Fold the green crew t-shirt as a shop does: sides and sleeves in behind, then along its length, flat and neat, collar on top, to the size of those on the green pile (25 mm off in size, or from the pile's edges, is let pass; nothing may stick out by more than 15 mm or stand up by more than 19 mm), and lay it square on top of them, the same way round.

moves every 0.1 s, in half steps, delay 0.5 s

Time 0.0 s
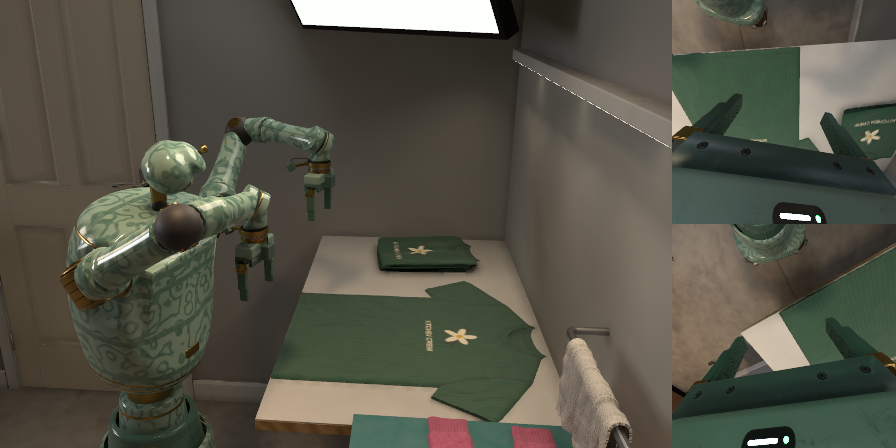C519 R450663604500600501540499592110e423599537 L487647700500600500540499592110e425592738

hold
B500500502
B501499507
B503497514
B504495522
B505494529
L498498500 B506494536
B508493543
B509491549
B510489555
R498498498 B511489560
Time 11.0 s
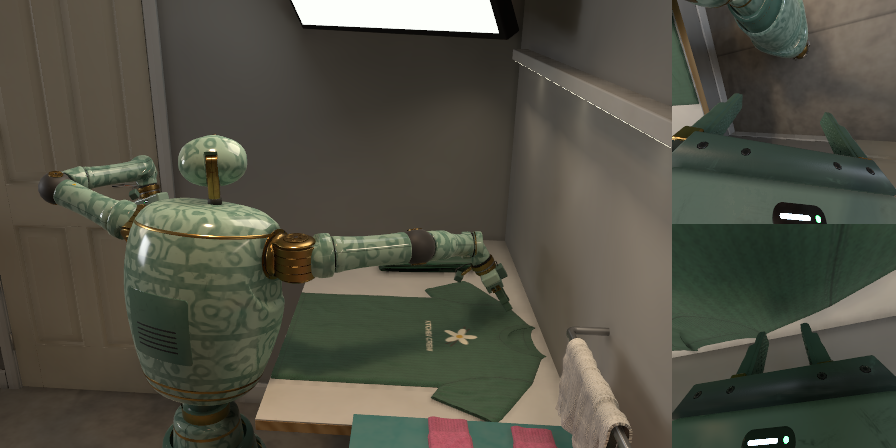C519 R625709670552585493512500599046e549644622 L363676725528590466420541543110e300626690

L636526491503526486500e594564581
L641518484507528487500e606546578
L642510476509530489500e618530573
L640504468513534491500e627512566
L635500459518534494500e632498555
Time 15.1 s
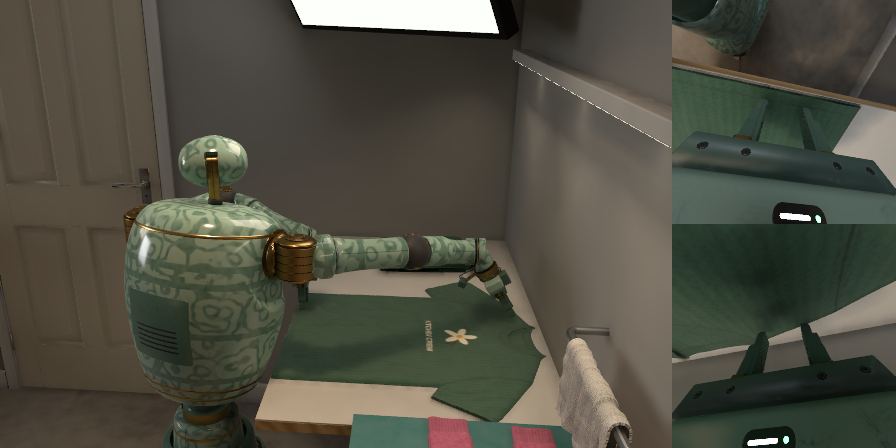C519 R628715671552585493512500599046e547649627 L474716689500600500512500599045e412643722

R498498498
hold
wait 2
R500500498 L500502498
R500504498 L500504498
hold
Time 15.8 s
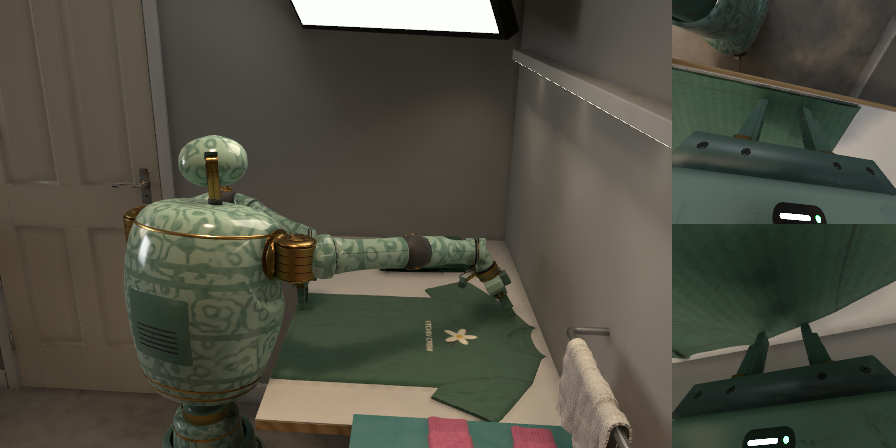C519 R628715670552585493512500599046e548649627 L474716689500600500512500599045e412643722

hold
R498498500
hold
hold
hold
R500502500 L498502500
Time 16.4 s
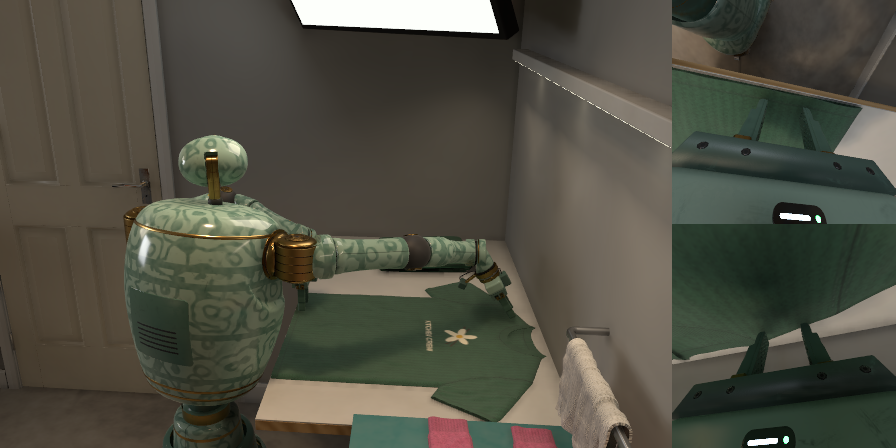C519 R628715670552585493512500599046e547649627 L474717689500600500512500599045e412643722

R500504498 L498504500
L500504500
hold
hold
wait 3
L498498498
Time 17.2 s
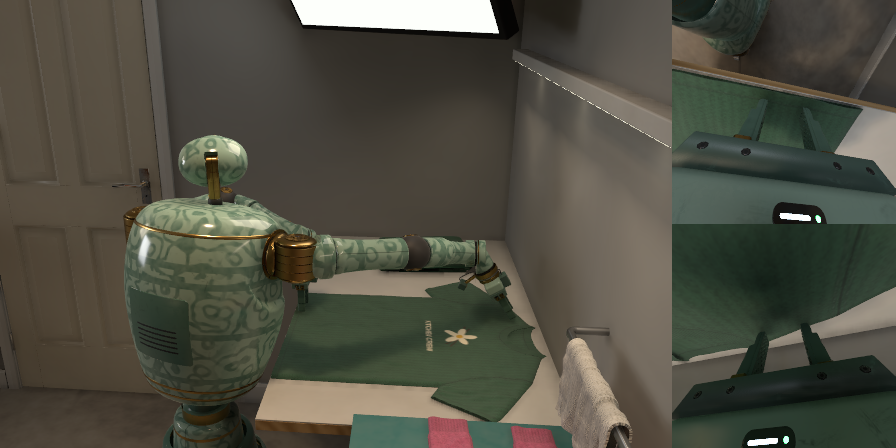C519 R628716670552585493512500599046e547650627 L474717689500600500512500599045e412644722

hold
hold
hold
R498502500 L500502498
R498504500 L500504498
hold
R500500500 L498500500
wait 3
R500500500 L500502498
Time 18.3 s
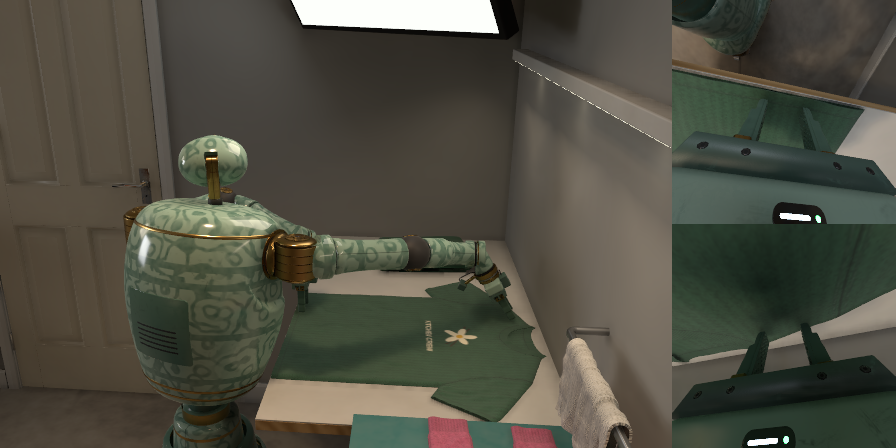C519 R628717670552585493512500599046e547650628 L474718689500600500512500599045e413644722

R500502500 L500504500
R498502498 L500504500
R498500498500500500497
hold
R500500500
hold
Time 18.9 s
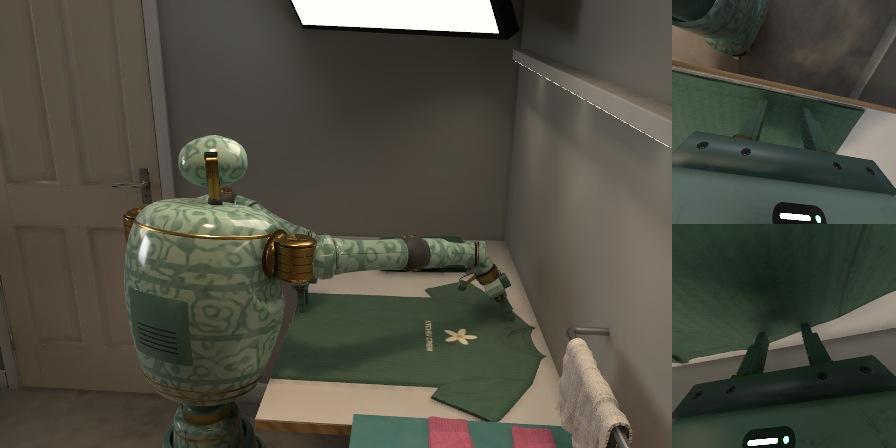C519 R628717670552585493512500599046e547651628 L473718689500600500512500599045e412645722

hold
R500502500 L500502498
R500504500500500500503 L500506498
R498504500
hold
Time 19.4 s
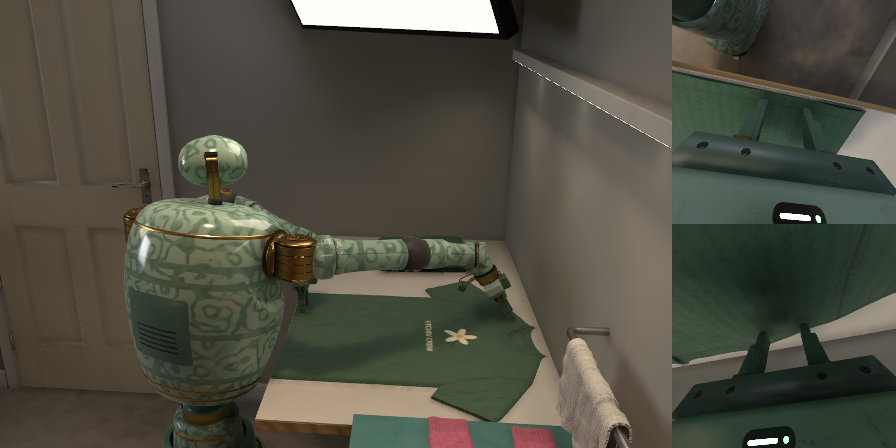C519 R628717670552585493512500599043e547651628 L474719689500600500512500599045e412645722

R500504500500500500497
hold
hold
hold
R500504496500500500496 L498504498500500500494
R499504494500500500490 L497504494500500500490
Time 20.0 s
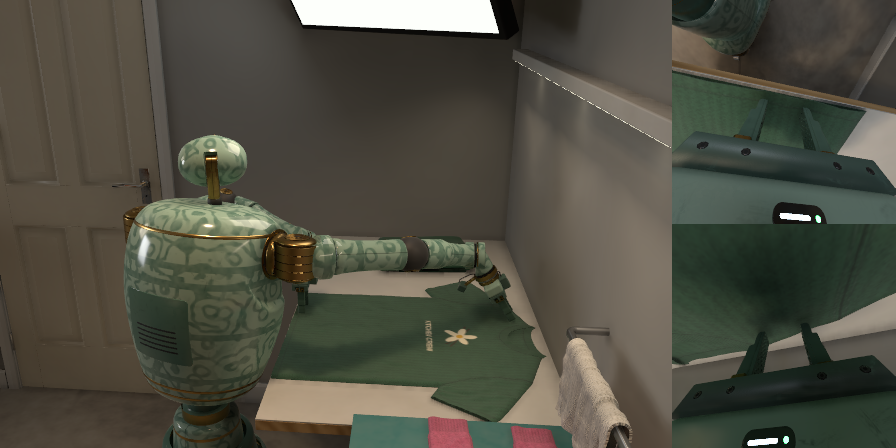C519 R628717670553585493512500599044e547651629 L474719689500600500512500599045e413645722

R499504492 L499504494
R499504492500500502495 L499504494500502502492
R499504490 L499504492
R499504492500500500494 L499504492500500500495
R499504492 L497504492
R499504492500500500495 L497504494500500500495
